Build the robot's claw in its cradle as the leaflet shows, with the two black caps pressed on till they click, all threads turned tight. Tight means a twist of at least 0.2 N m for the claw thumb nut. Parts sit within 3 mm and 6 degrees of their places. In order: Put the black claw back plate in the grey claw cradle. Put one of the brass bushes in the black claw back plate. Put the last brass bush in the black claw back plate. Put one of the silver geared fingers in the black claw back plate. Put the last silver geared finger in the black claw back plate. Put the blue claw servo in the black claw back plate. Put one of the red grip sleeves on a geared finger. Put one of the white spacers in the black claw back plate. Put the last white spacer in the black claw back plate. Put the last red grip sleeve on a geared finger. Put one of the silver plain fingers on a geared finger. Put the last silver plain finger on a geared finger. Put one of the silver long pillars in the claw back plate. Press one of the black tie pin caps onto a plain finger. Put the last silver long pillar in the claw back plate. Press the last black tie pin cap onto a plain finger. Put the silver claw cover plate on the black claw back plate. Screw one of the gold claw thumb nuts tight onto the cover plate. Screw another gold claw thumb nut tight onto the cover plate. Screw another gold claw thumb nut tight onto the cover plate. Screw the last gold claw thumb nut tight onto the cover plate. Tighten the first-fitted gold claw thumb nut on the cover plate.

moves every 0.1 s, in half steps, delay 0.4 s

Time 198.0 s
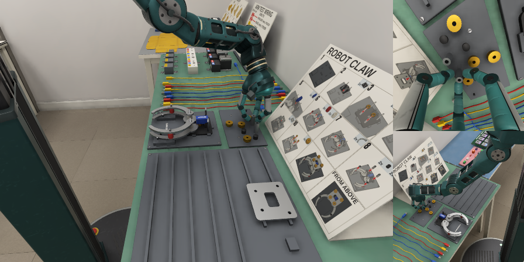C536 R542607411500600500444500583018t500483653i515509653m485509653e476525400

Rt500505497i492495495m508496495
Rt500508495i488493492m512493492
R500500500
hold
Rm511494494
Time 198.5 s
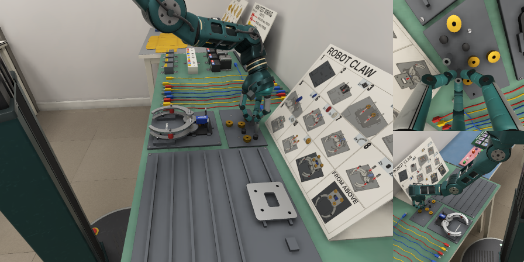C536 R541607411500600500444500583010t500487653i512507654m488507654e476525400

hold
hold
R500482500
R494462501
R478442504
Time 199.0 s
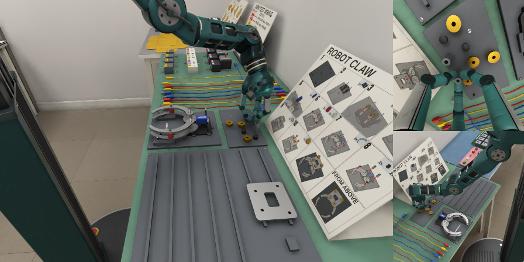C536 R541607411500600500444500583008t500487652i511506653m489506653e476525400

R458434507
R436440511
R416456514
R407478518499500502500
R404494518
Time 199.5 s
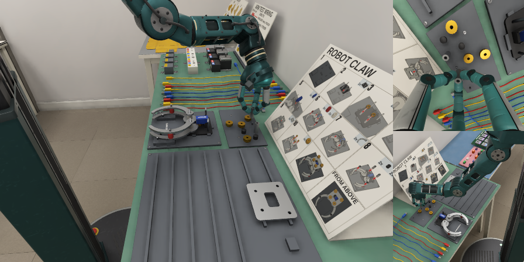C536 R539598411501600500445500583008t500487652i511506653m489506653e471528398

R405502516
R411502515
R429502514
R447502509
R472506505
